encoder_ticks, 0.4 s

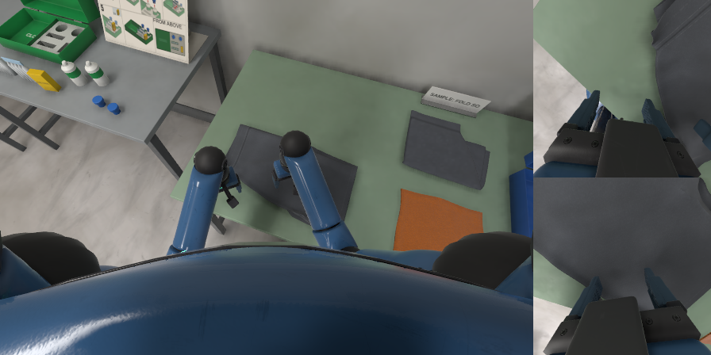R joints -24 2 110 -1 -111 6, 414 -73 60, 2 -1 -100, 30 -95 1, 77. L joints -16 -8 121 0 -112 37, 367 134 62, 2 -1 -100, 35 -94 1, 77. Torso joints 676. Base. Head 0 66. Camera 90 0 799, 41 0 -91, 0 -100 0
1779,2074,3295,2037,782,2113,77,1868,1959,3422,2050,776,2464,77,676,0,0,2048,2048,2797

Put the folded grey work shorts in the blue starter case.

1827,2124,3231,2033,804,1956,70,1817,1963,3419,2047,780,2634,70,676,0,0,2048,2049,2795
